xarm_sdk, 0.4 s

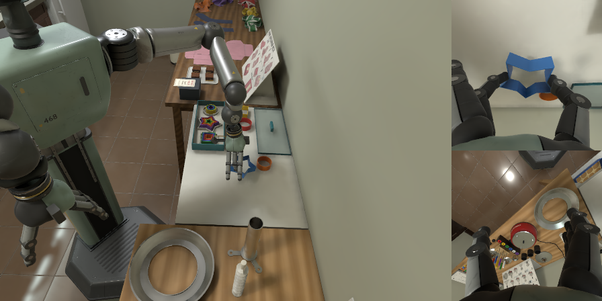R 440 -205 355, 0 0 -100, 0 100 0, 126, tips 0 -75 145, 23 74 147, 0 74 147, -23 74 147. L 463 420 73, 19 5 -98, -43 90 -4, 65, tips 0 45 145, 23 -101 131, 0 -38 146, -23 -99 132. Base. Camera 860 -241 896, -41 58 -70, 79 61 5
right.set_servo_cartesian([439.5, -204.8, 355.4, -179.9, -0.1, 180.0])
right.set_gripper_position(850)
right.move_thumb(0.0, -75.3, 145.1)
right.move_index(23.0, 73.6, 146.7)
right.move_middle(0.0, 73.6, 146.7)
right.move_ring(-23.0, 73.6, 146.7)
left.set_servo_cartesian([462.6, 419.8, 73.1, -177.6, 11.2, -154.0])
left.set_gripper_position(438)
left.move_thumb(0.0, 45.0, 144.8)
left.move_index(23.0, -100.9, 130.7)
left.move_middle(0.0, -37.7, 146.4)
left.move_ring(-23.0, -99.4, 131.6)
base.move(0.0, 0.0, 0.0)

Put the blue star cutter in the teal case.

right.set_servo_cartesian([439.2, -204.8, 355.6, -180.0, 0.0, 180.0])
left.set_servo_cartesian([393.0, 452.5, 96.4, -177.6, 11.2, -151.6])
left.set_gripper_position(339)
left.move_thumb(0.0, 42.7, 144.5)
left.move_index(23.0, -93.8, 136.0)
left.move_middle(0.0, -33.3, 146.0)
left.move_ring(-23.0, -94.4, 135.6)
